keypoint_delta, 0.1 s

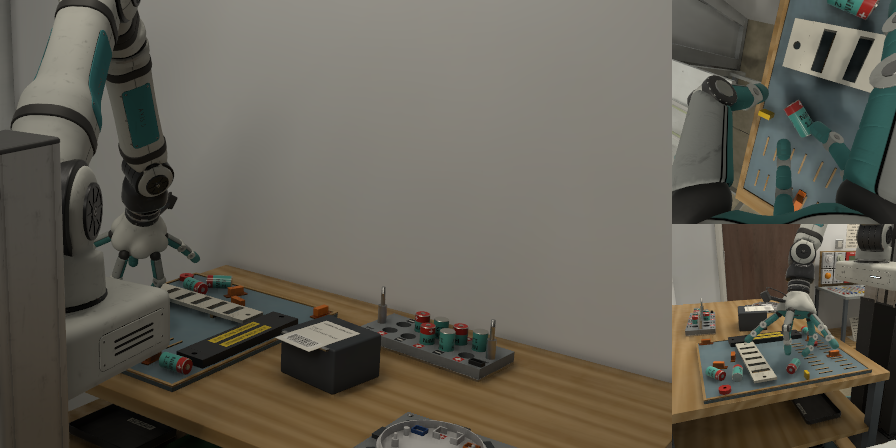R -348 571 1734, -19 88 44, 20 47 -86, 63, tips 0 -39 147, 113 -37 129, 23 32 146, -23 31 147, -112 -37 130. Base. Camera 644, 1 26 97, 100 -4 0

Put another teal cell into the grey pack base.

R501510499500497503501501495t500500500i500500500m500500500r500500500l499500499 B500500500
